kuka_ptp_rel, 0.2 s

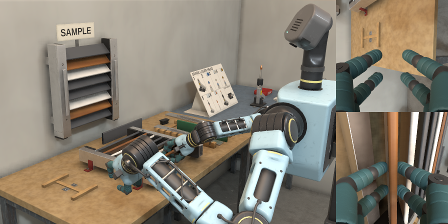R joints 50 29 -73 96 7 -67 72, 608 -88 59, 79 1 -61, 61 0 79, 8, tips 19 -13 131, 19 12 130, -19 12 130, -19 -13 131. L joints -17 48 38 119 82 -76 -5, 457 385 190, 64 -40 -65, -71 -1 -70, 26, tips 19 21 131, 19 -21 131, -19 -21 131, -19 21 131. Torso joints 700. Base. Camera -206 1134 694, 53 -79 -29, -83 -56 1

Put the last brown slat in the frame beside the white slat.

R: PTP_REL {A1 -0.01, A2 0.04, A3 0.00, A4 0.11, A5 -0.03, A6 -0.06, A7 0.03}
R: GRIP(19.1)
R: SET_thumb({thumb_x 0.0, thumb_y -5.0, thumb_z 0.3})
R: SET_index({index_x 0.0, index_y 5.6, index_z 0.2})
R: SET_middle({middle_x 0.0, middle_y 5.7, middle_z 0.2})
R: SET_ring({ring_x 0.0, ring_y -5.0, ring_z 0.3})
L: PTP_REL {A1 -0.06, A2 -0.06, A3 0.11, A4 0.07, A5 0.01, A6 -0.04, A7 -0.01}
L: GRIP(25.7)
